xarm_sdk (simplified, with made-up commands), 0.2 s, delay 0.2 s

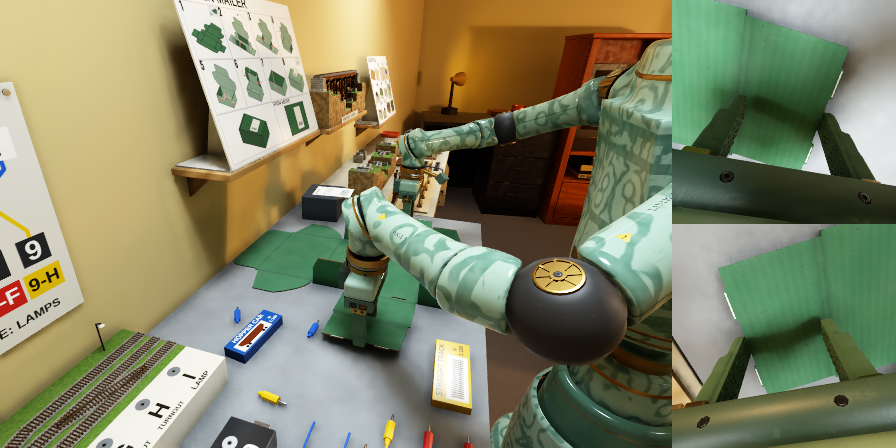R 512 -251 30, 0 6 -100, 0 100 6, 68. L 507 233 31, 0 -4 -100, 0 100 -4, 68. Base. Camera 388 749 465, 29 -86 -42, -95 -33 1
right.set_servo_cartesian([512.0, -250.8, 30.2, 176.3, 0.1, -179.8])
right.set_gripper_position(524)
left.set_servo_cartesian([507.3, 233.0, 30.6, -177.7, 0.1, -179.8])
left.set_gripper_position(527)
base.move(0.0, 0.0, 0.0)

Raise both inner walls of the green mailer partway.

right.set_servo_cartesian([511.1, -229.3, 63.7, 175.7, 0.1, -179.7])
right.set_gripper_position(511)
left.set_servo_cartesian([507.5, 210.8, 63.8, -177.1, 0.0, -180.0])
left.set_gripper_position(513)
base.move(0.0, 0.1, 0.0)
